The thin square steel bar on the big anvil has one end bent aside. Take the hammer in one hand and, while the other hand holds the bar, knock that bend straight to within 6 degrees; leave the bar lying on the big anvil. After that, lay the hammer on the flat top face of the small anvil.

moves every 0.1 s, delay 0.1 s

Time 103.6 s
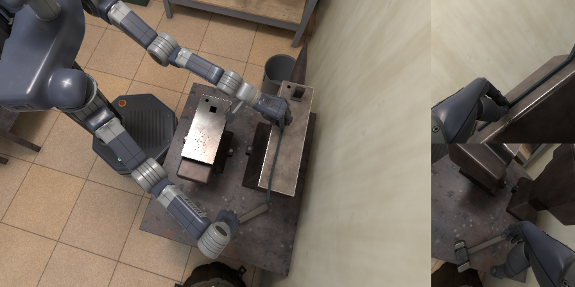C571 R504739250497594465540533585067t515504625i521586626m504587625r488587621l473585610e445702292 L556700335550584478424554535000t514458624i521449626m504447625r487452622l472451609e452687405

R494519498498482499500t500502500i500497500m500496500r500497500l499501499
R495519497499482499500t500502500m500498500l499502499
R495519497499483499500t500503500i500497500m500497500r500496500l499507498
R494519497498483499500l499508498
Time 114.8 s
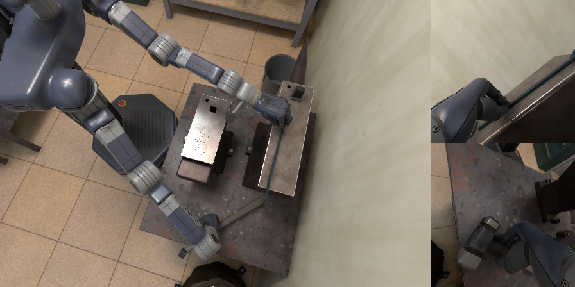C571 R495777249531592477465534587021t515528624i521562624m504566625r487568622l473563609e440706291 L556700335550584478424555535000t514458624i521450626m504448625r488454621l472451609e452687405

R497502499500510502500
R496502499501512502500
R496502499501513502500
R495502499501514503500
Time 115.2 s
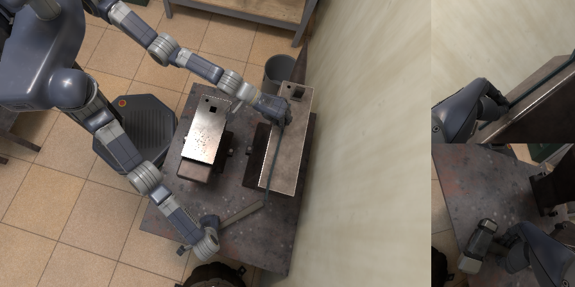C571 R495777248527593475476532592021t513527624i521561624m504566625r487570622l473564609e440706291 L556700335550584478424555535000t514458624i521450626m504448625r488454621l472451609e452687405

R494502499501514503500t507532488i499490496r501494498
R494503499501514503500
R493503499501515504500t510532488i499491497l499496499
R492503500501515505500t512533488r500494499l499496500
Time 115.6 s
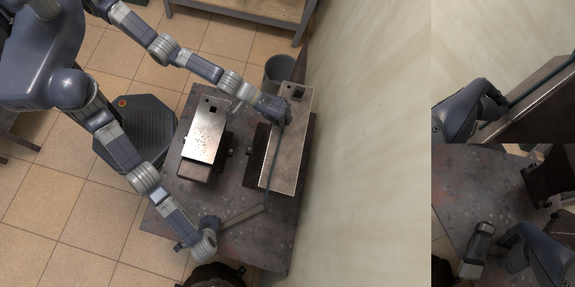C571 R494777248521594473491529595022t509526624i521560624m504566625r488571622l473567610e439707291 L556700335550584478424555535000t514458624i521450626m504448625r488454621l472451609e452687405

R491503501501515505500i499492497m500493497r500494499l499494499
R489504501501516505500t515534487l498495500
R488504501502516505500t517535487i500494498m500494498
R487504503502516505500i500495498l497495499
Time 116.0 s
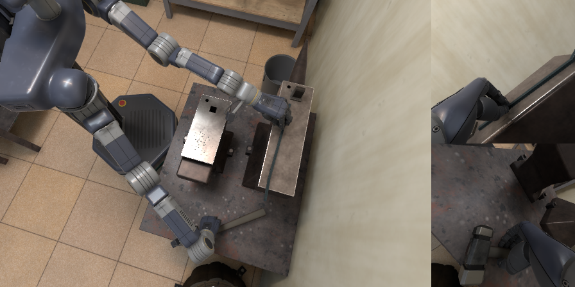C571 R492777248514595473507526596022t507524624i520558623m504565625r488571622l473569610e437709291 L556700335550584478424555535000t514458624i521450626m504448625r488454621l472451609e452687405

R486504504503516505500t519536486l497494499
R486504506503515505500t520536486l496496500
R485504507504515505500t521536486m500495498l496495500
R484504508505515505500t522537486
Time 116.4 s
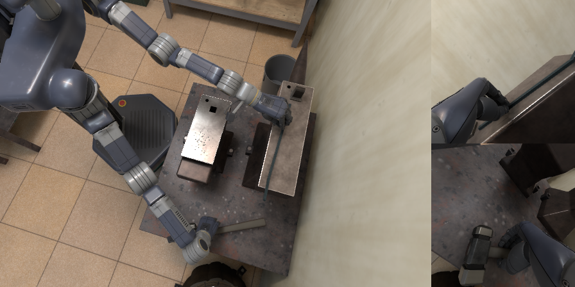C571 R489777248507597475523523595022t507524624i520558623m504565625r488571622l473569609e435712292 L556700335550584478424555535000t514458624i521450626m504448625r488454621l472451609e452687405

R484504509505515504500
R484504510505515504500l496494500 L499501501
R483504511505515504500
R483505512505515504500t521536485
